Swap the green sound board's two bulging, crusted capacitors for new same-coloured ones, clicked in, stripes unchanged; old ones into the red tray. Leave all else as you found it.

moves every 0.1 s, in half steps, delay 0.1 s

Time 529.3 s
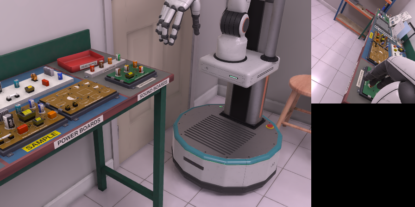C528 R528598579500600500431500428136t521485675i530648677m506649678r482650673l460647646e608525690

hold
R499500502
Ri501500500m501500500r500485502l500497502
Ri503500500m502500500r501441491l502469509
Ri503500500m503500500r502416458l509424494
Rr503430425l510414454
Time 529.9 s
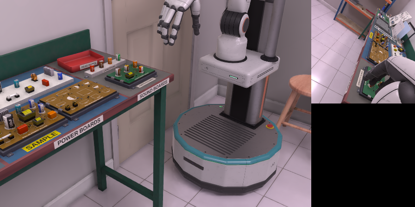C528 R528598579500600500431500428136t521485675i532648677m507649678r483607670l462626654e608525689

Rr502469440l506446436
Rr501494470l501486452
Ri501500500r501500495l500501478
Ri501498501r501500493l501502491
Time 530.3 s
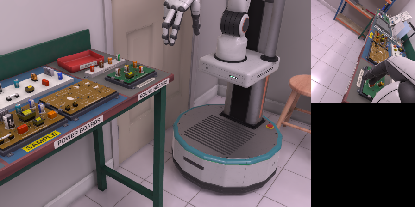C528 R528598579500600500431500428136t521484675i533648677m509649678r485557600l469555591e608525689

R498498499t500506501i500491501m500494500l501501495
R495500497500498500500t500511502i500486501m500488500
R487500491500496500500t500512501i500488500m500488500
R478500486500494500500t500513500i500490499m500488500
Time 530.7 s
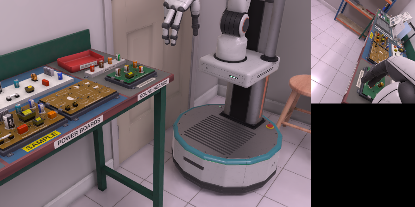C528 R527598578500600500431500427124t522493677i533636678m509640678r486557594l470556584e607525689

R470500480500492500500t500510500i500489500m500488500
R459502474498490499500t500511500i500488500m500488500
R452504468497488501500t500512500i500487500m500488500
R444504461497486501500t500510500i500488500m500488500
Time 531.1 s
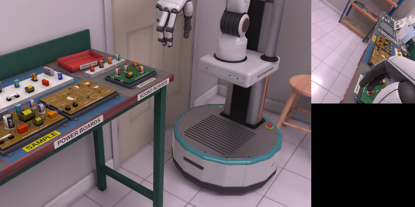C528 R518599572500600500438500422091t522509677i533620678m509623678r486557594l470556584e601524679

R436504455499486502500t500510500i500488500m500488500
R427504450497484501500t500510500i500488500m500488500
R429504451497482501500t500510500i500488500m500488500
R433504455497484501500t500510500i500488500m500488500
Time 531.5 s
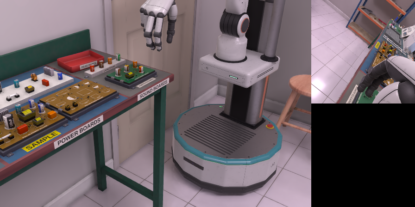C528 R505600563500600500447501415066t522520677i533606678m509610678r486557594l470556584e592524669

R442504460497486501500t500510500i500488500m500488500
R450502467496488503500t500510500i500489500m500488500
R458500473496490503500t500511500i500494500m500494500
R467500480497492501500t500511500i500497500m500495500
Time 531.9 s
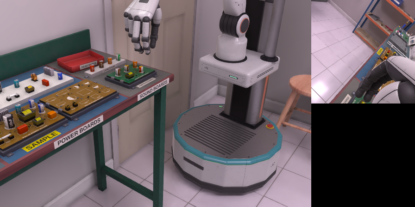C528 R492601554500600500456500410039t522532677i534591678m509594678r486557594l470556584e579528658

R478500486497494501500t500502499i500498499m500498499
R487498491t500508498i499495499m500493498r500501497l500500498
Rt500504500i501500500m500498500r499500500l501500500
R500498500t500508499i500498500m500498500r500500499l500500499
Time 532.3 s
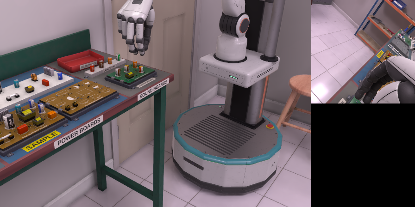C528 R488601551500600499460499409024t522543676i533587677m509588677r486557593l470556583e573530654

R502498501500500500500t500498501i500503501m500501501r500500501l500500501
Rt500499500
hold
R500500504500496500500
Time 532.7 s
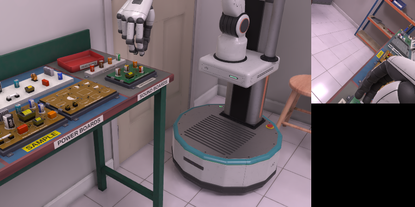C528 R488601551500600499460499409025t522543676i533589678m509589678r486557594l470556584e573530653

R500502509500492500500
R501508516498484499500
R500514525497474501500
R499520536499464502500
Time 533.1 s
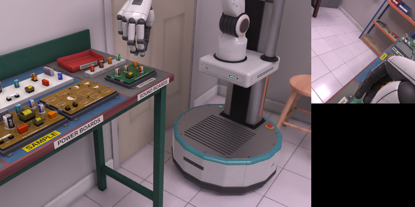C528 R488603553500600499468499405025t522543676i533590678m509589678r486557594l470556584e573530654

R501524541500456500500
R501526541498456499500
R499522536499462497500
R499516527499472497500
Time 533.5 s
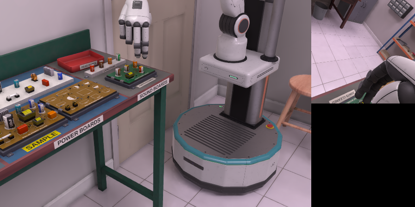C528 R488608561499600497499497400025t522543676i533590678m509589678r486557594l470556584e569531655

R501510519499480497500
R502504510501490498500
hold
hold
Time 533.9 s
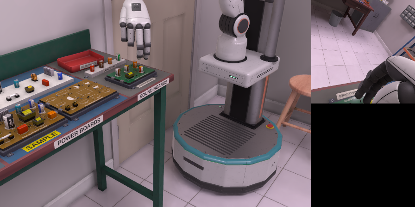C528 R488610564500600497512497401025t522543676i533590678m509589678r486557594l470556584e565533654

hold
hold
R503498504
hold
R503496504
